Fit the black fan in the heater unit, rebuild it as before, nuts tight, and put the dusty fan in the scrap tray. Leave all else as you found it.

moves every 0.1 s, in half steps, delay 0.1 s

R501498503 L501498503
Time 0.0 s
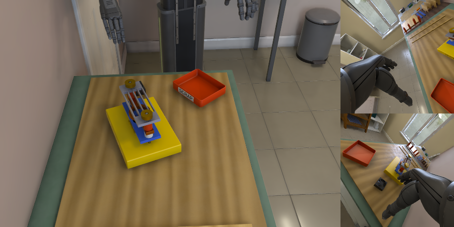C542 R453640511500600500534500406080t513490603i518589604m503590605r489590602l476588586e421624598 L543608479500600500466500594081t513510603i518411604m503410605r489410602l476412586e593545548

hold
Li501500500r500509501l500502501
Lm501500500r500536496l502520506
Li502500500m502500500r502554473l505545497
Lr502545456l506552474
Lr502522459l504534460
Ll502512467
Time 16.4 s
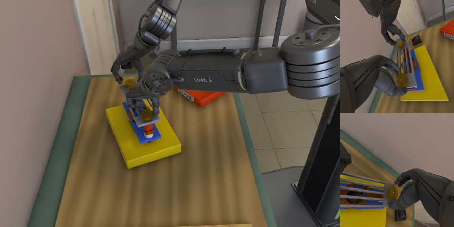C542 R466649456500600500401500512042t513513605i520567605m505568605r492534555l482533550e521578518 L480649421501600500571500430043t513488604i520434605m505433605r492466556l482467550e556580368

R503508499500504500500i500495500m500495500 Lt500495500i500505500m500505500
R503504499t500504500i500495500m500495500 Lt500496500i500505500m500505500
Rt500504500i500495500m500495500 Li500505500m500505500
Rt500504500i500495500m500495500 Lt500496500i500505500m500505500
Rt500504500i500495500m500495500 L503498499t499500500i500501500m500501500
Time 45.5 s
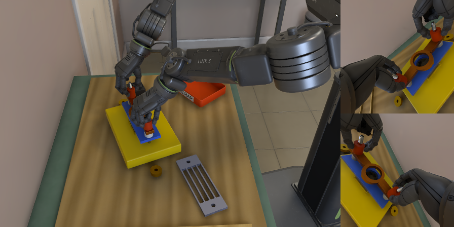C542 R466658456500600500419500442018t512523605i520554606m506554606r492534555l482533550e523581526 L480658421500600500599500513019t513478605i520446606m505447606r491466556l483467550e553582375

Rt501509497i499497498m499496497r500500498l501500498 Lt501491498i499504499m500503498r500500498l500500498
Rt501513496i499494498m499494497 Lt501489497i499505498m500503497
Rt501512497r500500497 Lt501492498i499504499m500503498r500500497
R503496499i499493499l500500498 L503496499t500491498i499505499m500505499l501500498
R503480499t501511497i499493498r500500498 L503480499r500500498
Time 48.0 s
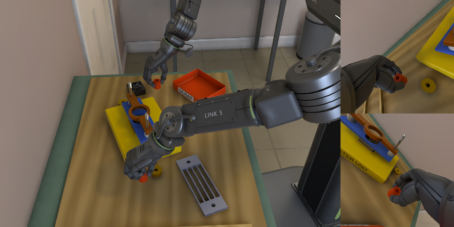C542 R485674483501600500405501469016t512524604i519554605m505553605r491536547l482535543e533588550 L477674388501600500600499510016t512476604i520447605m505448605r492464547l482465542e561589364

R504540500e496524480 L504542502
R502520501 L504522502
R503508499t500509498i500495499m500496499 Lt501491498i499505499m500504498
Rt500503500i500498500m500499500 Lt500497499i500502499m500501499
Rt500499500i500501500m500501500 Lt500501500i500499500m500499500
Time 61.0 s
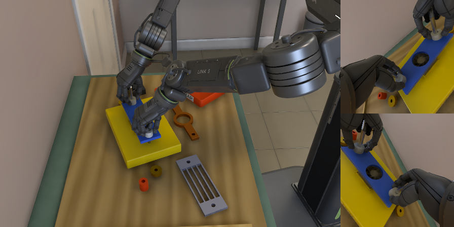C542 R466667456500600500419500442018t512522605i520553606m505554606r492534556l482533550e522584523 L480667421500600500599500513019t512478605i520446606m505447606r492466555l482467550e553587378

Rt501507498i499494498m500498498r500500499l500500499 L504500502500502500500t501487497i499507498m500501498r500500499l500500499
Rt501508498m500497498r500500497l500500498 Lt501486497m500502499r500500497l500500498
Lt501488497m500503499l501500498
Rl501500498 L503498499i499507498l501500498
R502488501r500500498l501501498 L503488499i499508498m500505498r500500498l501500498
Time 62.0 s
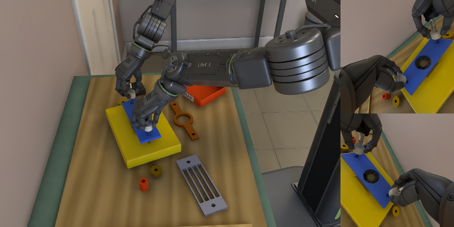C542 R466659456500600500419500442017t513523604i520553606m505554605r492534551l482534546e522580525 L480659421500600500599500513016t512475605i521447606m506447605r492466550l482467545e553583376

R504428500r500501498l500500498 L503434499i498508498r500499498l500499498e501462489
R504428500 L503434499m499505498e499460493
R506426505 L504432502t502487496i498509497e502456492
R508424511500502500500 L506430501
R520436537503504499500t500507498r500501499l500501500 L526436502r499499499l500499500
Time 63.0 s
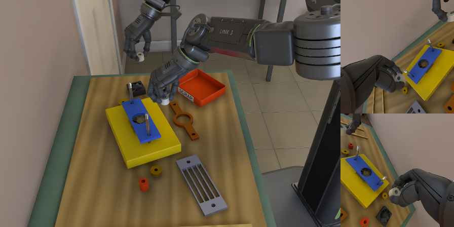C542 R475638474499600500415499448017t512523604i520552606m505554605r492535548l482535543e529566545 L495638421499600500599501513016t512476605i520447606m505447605r491464547l482465543e558568365

R563540621501518498500l500500499e566524596 L621552500e529530465
R556562611501518498500t502511497e562534578 L607578500499502497500e521548477
R546588592501520498500m500496499e545544554 L585600500e512564490
R535612569501518498500t502509498i498494498m500497499e523552525 L562616502501504498500e505574503
R523628543500518500500t501507498i499495498m500498499e501560498 L538624501e503582513
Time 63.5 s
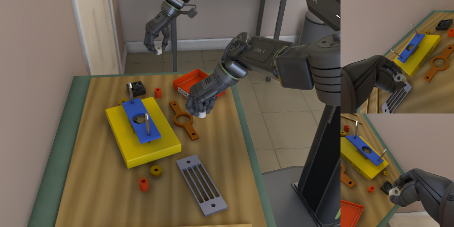C542 R487649497500600500408500460016t512524604i521552606m505554605r492536547l482535542e543571564 L518652421500600500599501511016t512476605i520447606m505447605r492464547l482465543e563575358

R515636523500516500500e487568478 L520628501e499582520
R509628509500514500500t501508498i499494498m500497499e478570467 L509620500501502498500e498574526
R505612503500510500500t501510497e480566463 L505602498
R504586500t501511497i498493498m500496499e487552471 L504576500500502500500
R505560498e491538478 L505552498
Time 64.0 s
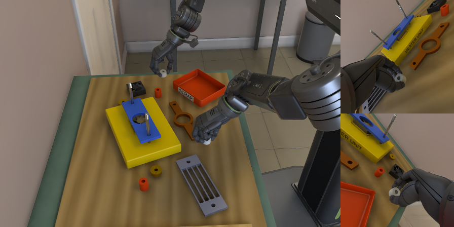C542 R489676502500600500405500469017t512524604i521552605m505554605r492536547l482535542e541584561 L521677421501600500600499509016t512476605i520447606m505447605r492464547l482465543e563591362

R505534498 L504530500
R503516499t502509498i499494498m500497499 L503514499
Rt501504499i499497499m500498499 Lt501493498i500505499m500502499
Rt499500500i500499500m500499500 L501500498499498502500t501500500i500500501m500501500
Rt500499500i500501500m500501500 Lt500501500i500499500m500499500
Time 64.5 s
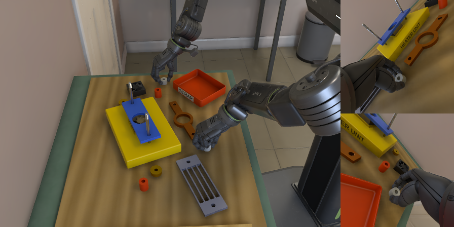C542 R490683502500600500405500470017t512523604i520553606m505554605r492536547l482535542e540589558 L521682421500600500600500509017t512476605i520447606m505447605r492464547l482465543e564596363

Rt500499500i500502500m500502500 Lt500501500i499498500m500498500
Rt500498500i500503500m500503500 Lt500502500i500498499m500497500
Rt500498500i500503500m500504500 Lt500502500i500497500m500497500
Rt500494500i500509500m500507500r500499503l500499503 Lt500507499i500491499m500492500r500501503l500500501
Rt500495500 Lt500506500i500492500l501502503
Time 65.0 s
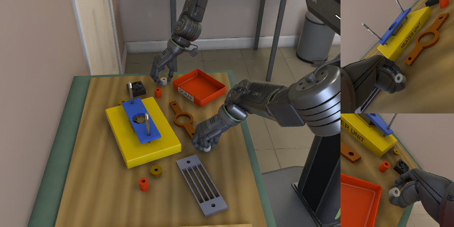C542 R489683501500600500405500470024t512520604i520556606m505557605r492536547l482535542e540589558 L521683421500600500600500510023t512479605i520443606m505444605r492464547l482465543e564596364

Rr500498506l501498505 Li500495499r500502506l500502504
Rr500500503l500499503 Lt501502500r500501503l500501502
R503494499t501499500m500501500r499500503 L503494499l500500501
R503478499r500500502l500500501 L503476499r500500502l500500501
R501458498500498500500t501497500i499502499m500503500r500500502l501500501 L503450499500498500500t500502500i500497500m500497500
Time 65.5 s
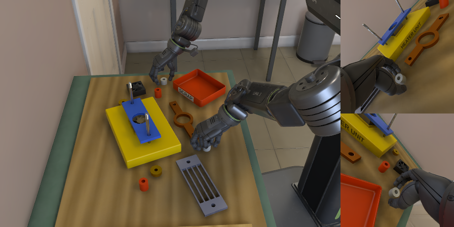C542 R490682501500600500405500470034t512516604i520563606m505563605r492535553l481533547e540589558 L521682421500600500600500510035t513485604i520437605m505437605r492466552l482467547e564596363

R493430492t500492500i499507499m500508500l501500501 L503418499500494500500t500508500i500492500m500492500l500500501e498452481
R479408483t500487500i500513500m500513500r500500501l500500501 L500392500500490500500t500513500i500487500m500486500r500500502l501500501e497438479
R460400469500496500500t500487500i500513500m500513500l500500502 L492372503500488500500t500517500i500484500m500484500l501500501e492424485
R443406454 L480368508500486500500t500512500l500500501e487424494
R427416441500496500500r500499501 L455376513500484500500r500500501l500500501e476420513
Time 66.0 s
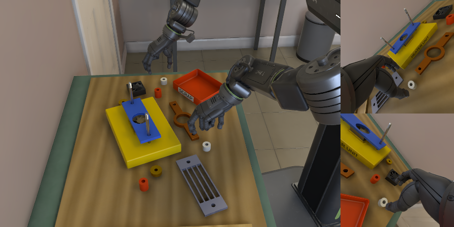C542 R485666498500600500405500468061t513503604i520576605m505576605r492535554l482533549e540581560 L520662421500600500599500516064t513499605i520422605m505422605r492466555l482467548e563586360

R418426437i500501500 L431392522501484498500l500500501e461416539
R412434434502496501500 L405420533500484500500e450434560
R409440432 L386446539500484500500e446462576
R408442429499496502500 L378472544500486500500l500500501e448490586
R410444429 L373488544500486500500e450508596
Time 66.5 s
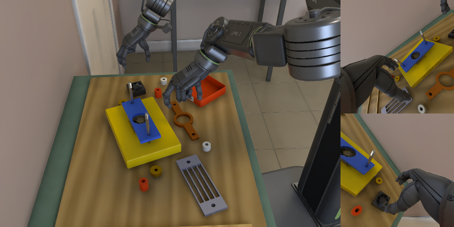C542 R466652486501600501406501466066t513500604i520578605m505578605r492534555l482533550e530573548 L502644428500600500596500527072t513503604i520418605m505419605r492466555l482467549e556571368

R412446429499498502500 L373498544501488503500e457532599
R419450435501498503500 L378502542501488503500e463544602
R433458446 L401504533501490503500e472538591
R451470460499498502500 L428506524
R472480475 L457500514500496504500
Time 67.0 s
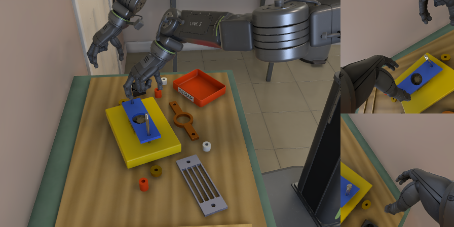C542 R448642473500600500407501464066t513500604i520578605m505578605r492534555l482533550e523570529 L477644437501600500594499535072t513503604i520418605m505419605r492466555l482467550e548576388

L481500506
L496500500499498502500
hold
L504500497
hold
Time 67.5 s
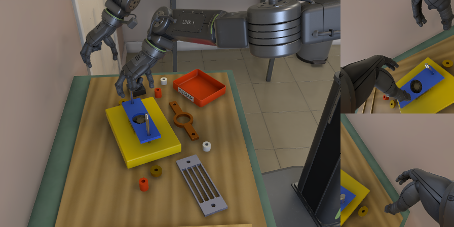C542 R445641471500600500407500464066t513500604i520578605m505578605r492534555l482533550e522571525 L473644439500600500593500537072t513503604i520418605m505419605r492466555l482467550e547578394

hold
hold
R504496500 L504498497
hold
L504498497
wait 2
L504520497
L504544497
L504574497
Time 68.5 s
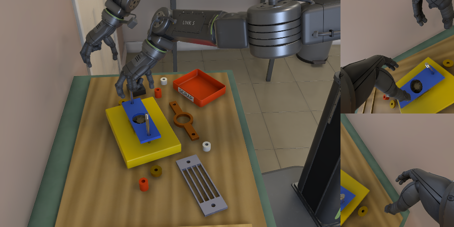C542 R445640471500600500407500464066t513500604i520578605m505578605r492534555l482533550e522571525 L473645438500600500593500537072t513503604i520418605m505419605r492466555l482467550e547578394

L501592498
L501598498
L502592501t500497500i500504500m500503500e515578532
L503576499t500495500i500506500m500505500e518574527
L505558498t500495500i500506500m500505500e518564522
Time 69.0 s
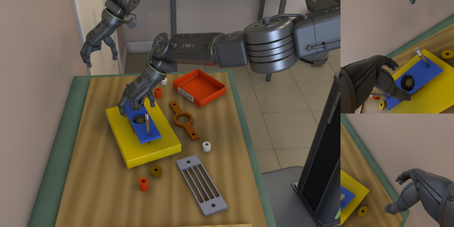C542 R445640471500600500407500464066t513500604i520578605m505578605r492534555l482533550e522571525 L473663438501600500593499537071t513502605i520419605m505419605r492466555l482467550e548590399

L504534497t500495500i500506500m500505500
Lt500495500i500506500m500505500
Lt500495500i500506500m500505500
Lt500501500i500501500m500505500
Lt500492500i500504500m500503500
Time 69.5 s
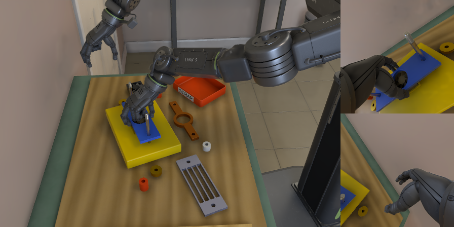C542 R445640471500600500407500464066t513500604i520578605m505578605r492534555l482533550e522571525 L473671438500600500593500537058t513497604i520427605m505426605r492466555l482467550e550598402

Lt501476498i499511500m500509499r500500498l501500498
Lt503461493i499519499m500515497
Lt503459491i498521498m500518496r500500497
Lt504459490i498522497m500520495l501500498
Lr500500498
Lm499520495r500500498l500500498
Li498523496r500500498l500500498
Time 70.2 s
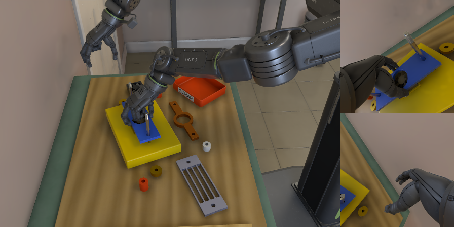C542 R445640471500600500407500464066t513500604i520578605m505578605r492534555l482533550e522571525 L473671438500600500593500537054t513494605i520428605m506428605r492466552l483467547e550598402

L505492498
L505478498r500500498l500500498e503502490
L504462497e501498485
L504452497
L504448497r500499498l500499499
L503448499
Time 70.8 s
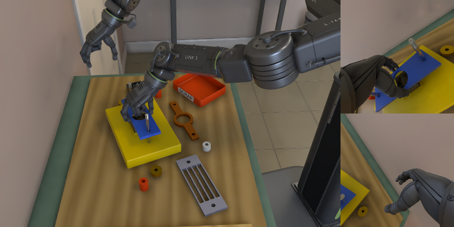C542 R445640471500600500407500464066t513500604i520578605m505578605r492534555l482533550e522571525 L473666438500600500593500537054t513495605i520428605m505428605r492466549l482467544e550598399

L503448499
L503446499e493468487
L504448497e492466489
L504448497t503459489r499499499l500499499e491466491
L504448497
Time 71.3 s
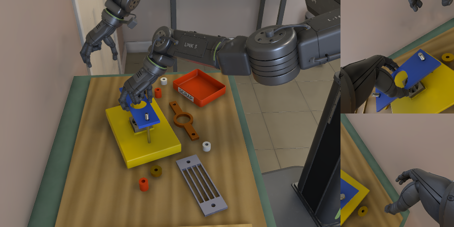C542 R445640471500600500407500464066t513500604i520578605m505578605r492534555l482533550e522571525 L473655438500600500593500537054t513495605i520428605m505428605r492465548l482466544e549592395

L504448500
L504446497
L503444495
L493448474
L481458444
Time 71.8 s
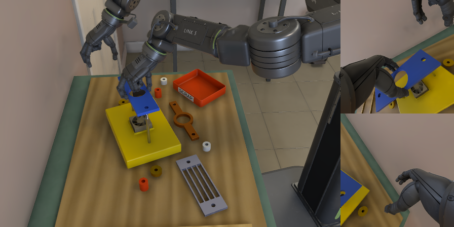C542 R445640471500600500407500464066t513500604i520578605m505578605r492534555l482533550e522571525 L473644438500600500593500537054t513495605i520428605m505428605r491465547l482465543e548586393

R512500490 L468474412
R524502474 L460488388
R544504453 L457498380
R565506432e496484476 L458504378
R581508418 L464504393
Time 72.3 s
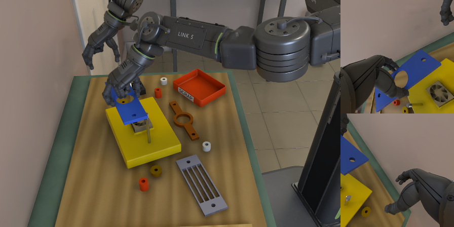C542 R448641467500600500407500464066t513500604i520578605m505578605r492534555l482533550e522570525 L466639421501600500593499537054t513495605i520428605m505428605r491465547l482465543e549584385

R591508407 L471502414
R592508405 L482500442
R589510406 L492500467
R579508417e497500447 L499498488
R564508434 L504498497499500502500
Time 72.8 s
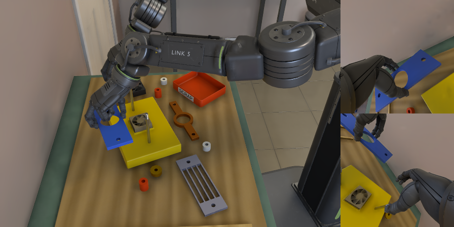C542 R465643448500600500407500464066t513500604i520578605m505578605r492534555l482533550e521568518 L459640404501600500593499537054t513495605i520428605m505428605r491465547l482465543e550584383

R545504455
R528502476
hold
hold
R502498501
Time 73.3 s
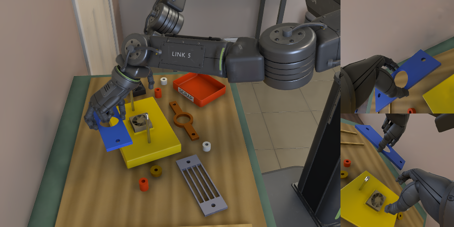C542 R473644438500600500407500464066t513500604i520578605m505578605r492534555l482533550e520568512 L459640404500600500593500537054t513495605i520428605m505428605r491465547l482465543e550585383

hold
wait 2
L504496502
L503496504
Lt502459490i499522497r500499500
hold
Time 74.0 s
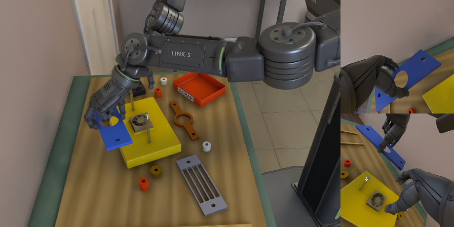C542 R473644438500600500407500464066t513500604i520578605m505578605r492534555l482533550e520568511 L459640404500600500593500537054t513495605i520428605m505428605r491465547l482465543e550585383

hold
R504516502
R502534501
R502560501500498500500
R502576501
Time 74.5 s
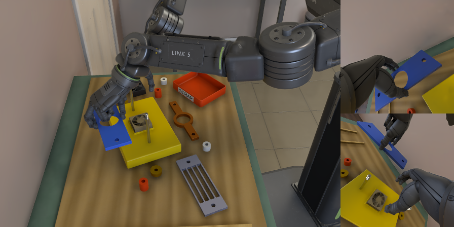C542 R473648438500600500407500464066t513500604i520578605m505578605r492534555l482533550e520570511 L459640404500600500593500537054t512495605i520428605m505428605r491464547l482465543e550585383

R502588501e504558475
R504590502
R504582500
R504574502t500505500i500496500m500497500
R502558501t500507500i500494500m500495500
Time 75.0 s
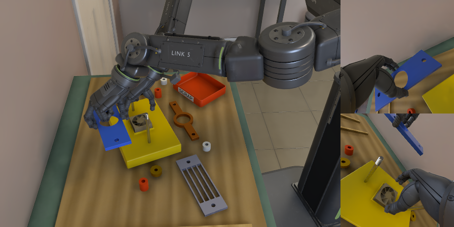C542 R473666438500600500407500463065t513500604i520578605m505578605r492534555l482533550e521581507 L459640404500600500593500537054t512495605i520428605m505428605r491464547l482465543e550585383

R502544501m500495500
R504526502t500506500i500494500m500495500
R504512500t500506500i500494500m500495500 Lt504459489
Ri500494500m500495500
Rt500501500i500499500m500500501
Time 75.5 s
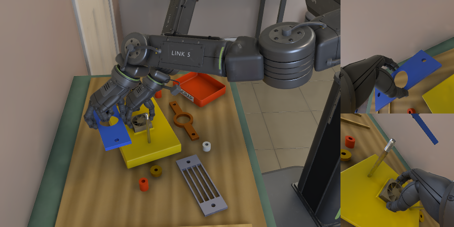C542 R473673438500600500407500463051t512507604i520571605m505571605r492534555l482533550e522588505 L459640404500600500593500537054t512495605i520428605m505428605r491464547l482465543e550585383

Rt501507500i500497500m500498500r500500499l500500499
Rt501513499i500494500m500495499r500500497l500500498
Rt501517499i499492500m500492499l501500498
Rm500493499l501500498
Rt501516499i499491500m500492499r500500498l501501498
Rr500500498 Lt505459490m500519496
R502490501i500491499r500500498l500500498
R502476501
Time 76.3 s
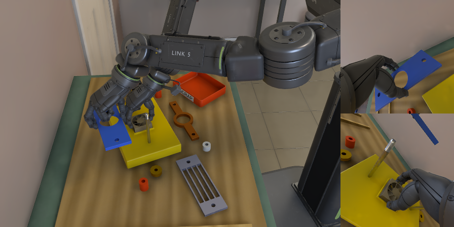C542 R473673438500600500407500463049t512509605i520570606m505571605r492534552l483534547e522588505 L459640404500600500593500537054t512495605i520428605m505428605r491464547l482465543e550585383

R502450501r500500498l500500498e493464505
R504422502e489446513
R504396502t502517498r500500498l500501498e490426520
R504378502
R513374511
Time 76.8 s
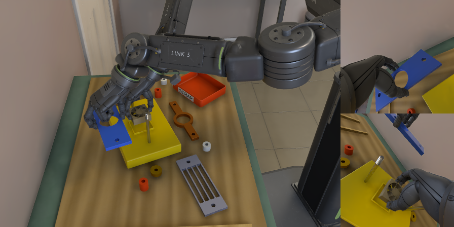C542 R473662438500600500407500463049t512508605i520570605m506570605r492534549l482534544e521580508 L459640404500600500593500537054t513495605i520428605m506428605r491464547l482465543e550585383

R530384530503502499500r500501499l500501499
R552410557503504499500e505434570
R572444580500506500500e511452586
R585474594500508500500e516474597
R590490601501508498500r499501499e522486600
